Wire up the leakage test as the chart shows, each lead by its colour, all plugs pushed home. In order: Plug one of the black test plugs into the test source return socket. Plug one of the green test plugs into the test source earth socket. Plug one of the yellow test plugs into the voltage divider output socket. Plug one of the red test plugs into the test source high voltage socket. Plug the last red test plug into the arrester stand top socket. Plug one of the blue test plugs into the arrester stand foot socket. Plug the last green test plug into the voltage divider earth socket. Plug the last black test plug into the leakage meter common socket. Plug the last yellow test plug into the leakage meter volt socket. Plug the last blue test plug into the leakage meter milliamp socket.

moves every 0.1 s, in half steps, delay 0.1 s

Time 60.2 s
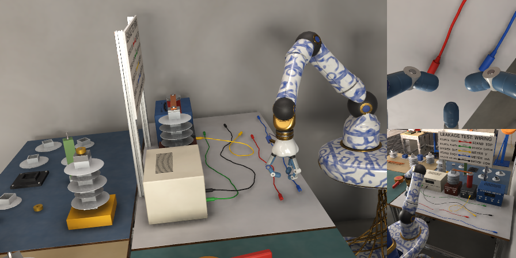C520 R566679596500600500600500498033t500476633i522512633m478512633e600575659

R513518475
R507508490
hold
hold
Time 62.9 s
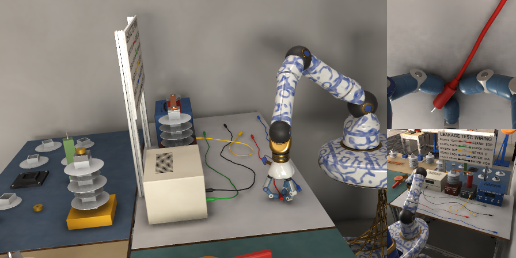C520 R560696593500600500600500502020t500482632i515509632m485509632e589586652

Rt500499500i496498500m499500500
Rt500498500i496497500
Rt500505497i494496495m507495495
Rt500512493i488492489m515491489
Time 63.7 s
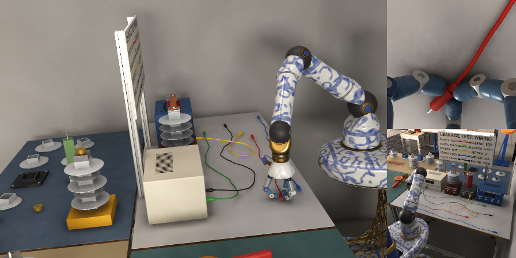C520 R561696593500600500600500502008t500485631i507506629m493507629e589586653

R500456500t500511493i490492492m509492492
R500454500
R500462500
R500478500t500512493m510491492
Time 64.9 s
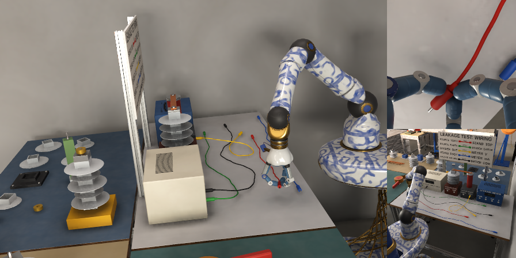C520 R559683594500600498600500497007t500485632i507506630m493507631e594580657

R443468556484556506500
R433480562483560508500t500513493i489491491m511491491
R428492564485562509500t500514491i487490489m512490489
R424500563488562512500t500516490i485489487m514489487
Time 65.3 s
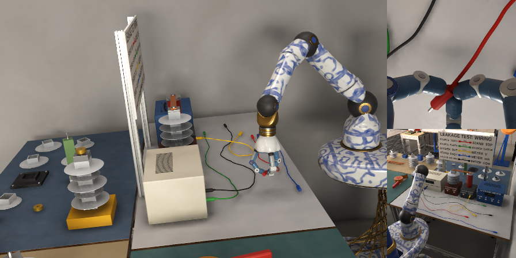C520 R548677605493599489592502460007t500485633i507506631m493507631e599575665

R423506560489562515500t500517488i483488484m516487484
R421512555489562515500
R418518551491560516500t500517488
R416524546495560517500
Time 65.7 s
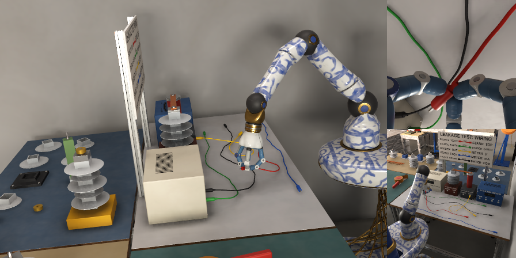C520 R531678617479597486564503423007t500485633i507506631m493507631e600575667

R416528537496556518500
R417532529497548516500
R426532520500534511500
R440528513501520507500
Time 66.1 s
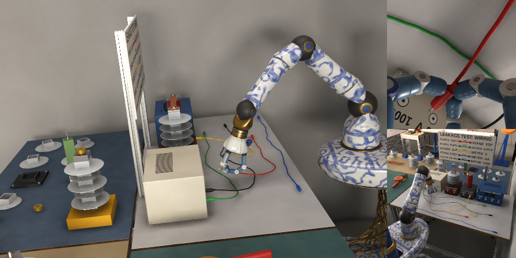C520 R513684626465593494529504404007t500486633i507506631m493507631e594579661

R460520506
R478512501
R490506498501500503500t500516489i485489486m514488486
Rt500513492i488491490m511490490
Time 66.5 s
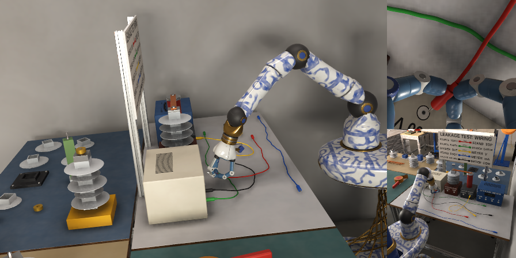C520 R504688628462593497520505402007t500486633i507506631m493507631e589586659

hold
hold
R494500499
R487500499
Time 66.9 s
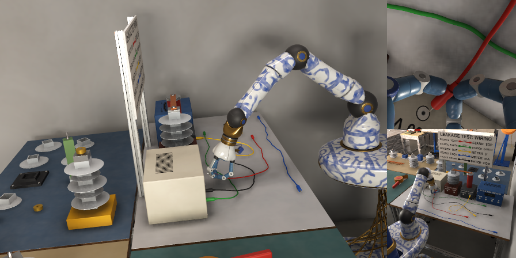C520 R503688627462592497520506402007t500485633i507506631m493507631e589586658

R481502498
R479502497
R481502498
R484502497
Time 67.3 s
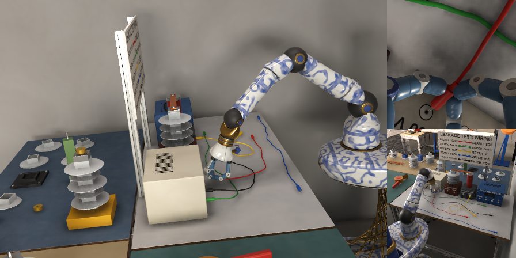C520 R500689627462592497520506402007t500485633i507506631m493507631e586588658

R488502497
hold
R496498500t500514491i487490489m512490489
Rt500516490i485489487m514489487
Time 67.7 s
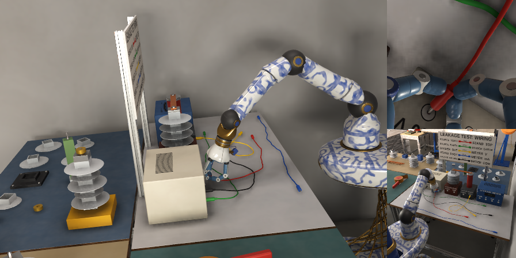C520 R498689627462592497520506402007t500485633i507506631m493507631e585590658

Rt500517488i484488485m515488485
Rt500518487i483488483m515487484
R496496498
R498494499501500503500t500517488
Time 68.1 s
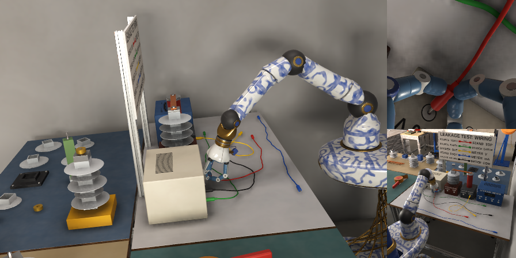C520 R498689627462592497520506402006t500486633i507507631m495508631e585590658

R498492499500500504500
R498488499499500506500
R499484502499502508500
R497482501500502515500
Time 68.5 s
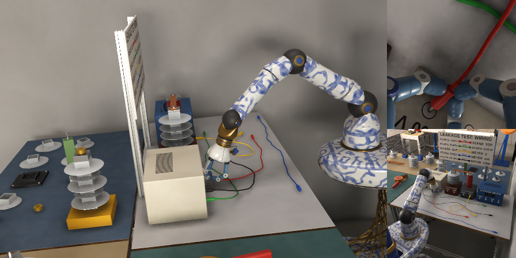C520 R498689627460591498520506402006t500486633i507507631m495508631e586589657

R496480500500502520500
R495480498498504523500
R495482498498504523500
R496488498500502520500
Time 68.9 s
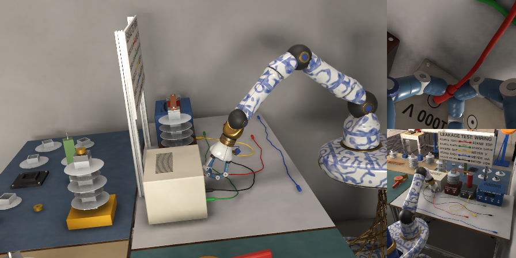C520 R497686627449586498517508402006t500486633i507507631m496508630e590584653

R498490499500500515500
R498494499501500507500
R496496498500500500500
R496500500500500496500
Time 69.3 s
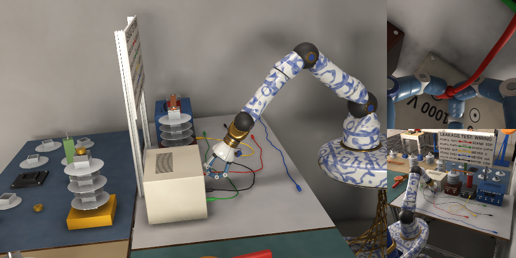C520 R497685627441580498515509402006t500486633i507506631m497508630e594582645

R496500500500500496500
hold
hold
R494500499
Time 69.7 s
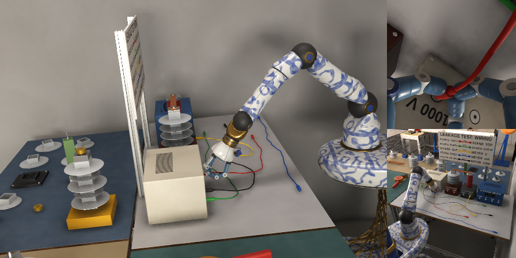C520 R497685627443582499515509401006t500486633i507506631m497508630e593583648

R490500498
R486498496
R484498497
R482498496
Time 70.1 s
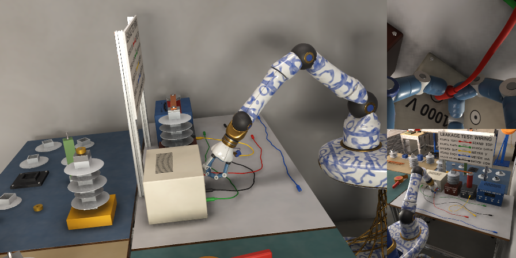C520 R496685627443582499515509401006t500486633i508506630m497508630e592584648

R482498496
hold
hold
hold
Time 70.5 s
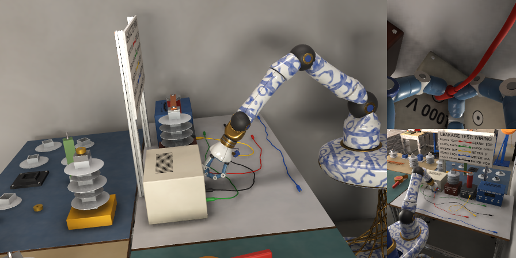C520 R495685627443582499515509401006t500486633i508506630m497508630e591584648

R493496497
R495496498
R498498499
R502498501
R504498500
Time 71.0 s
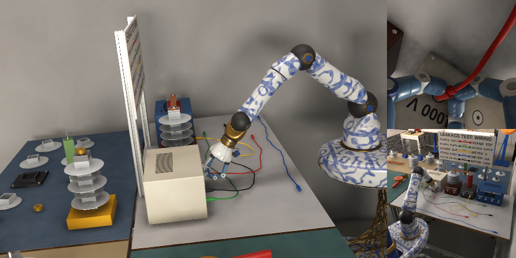C520 R495685627443582498515508401006t500486633i508506630m497508630e591584648

R506498501
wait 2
Ri483488484m513487485
Rt500512491i489492490m507490490
R504500500t500501497i502499498m495497498
